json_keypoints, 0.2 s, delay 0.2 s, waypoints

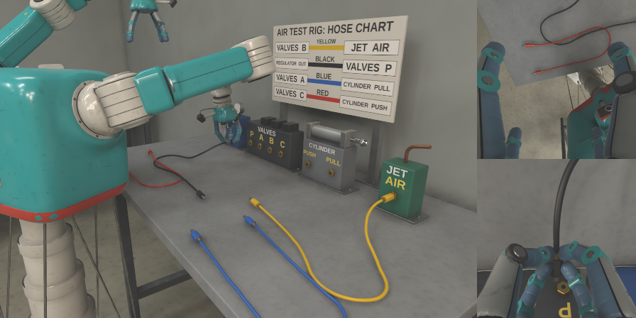R 530 -258 77, 15 -8 -99, 97 22 13, 13, tips 0 -11 121, 11 0 122, 0 15 122, -16 0 123. L 418 -33 410, 0 0 -100, 0 -100 0, 126, tips 0 73 123, 73 0 123, 0 -73 123, -73 0 123. Base. Camera -478 -793 385, 85 42 -31, 44 -90 -1
{"right": {"points": [511.8, -248.6, 195.5, 514.0, -262.0, 75.2, 545.5, -254.7, 79.4], "thumb": [0.0, -10.6, 121.0], "index": [10.5, 0.0, 121.9], "middle": [0.0, 15.5, 122.5], "ring": [-15.6, 0.0, 122.5]}, "left": {"points": [418.2, -33.1, 529.7, 417.8, -106.5, 409.9, 417.7, 39.6, 409.5], "thumb": [0.0, 72.7, 123.1], "index": [72.8, 0.0, 123.1], "middle": [0.0, -72.8, 123.1], "ring": [-72.8, 0.0, 123.1]}, "base": [0.0, 0.0, 0.000]}

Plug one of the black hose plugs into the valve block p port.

{"right": {"points": [530.1, -253.9, 179.1, 539.0, -265.7, 59.6, 558.3, -260.8, 62.3], "thumb": [0.0, 20.1, 93.1], "index": [-31.2, 0.0, 75.0], "middle": [0.0, -28.0, 77.0], "ring": [28.1, 0.0, 76.8]}, "left": {"points": [417.8, -33.4, 529.7, 417.7, -106.6, 409.8, 417.7, 39.5, 409.6]}}
